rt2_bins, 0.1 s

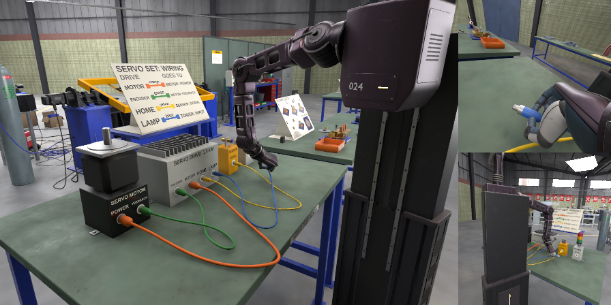R -47 -487 50, -29 -38 -88, -80 61 0, 5, tips 14 25 91, 15 47 93, 5 38 53, -9 35 48, -18 35 43. Base. Camera 754 335 471, -56 -77 -29, -81 59 -1

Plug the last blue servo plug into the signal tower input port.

0 131 126 130 127 128 132 255 128 130 127 129 126 127 128 128 128 128 128 128 128 128 128 128 128 128
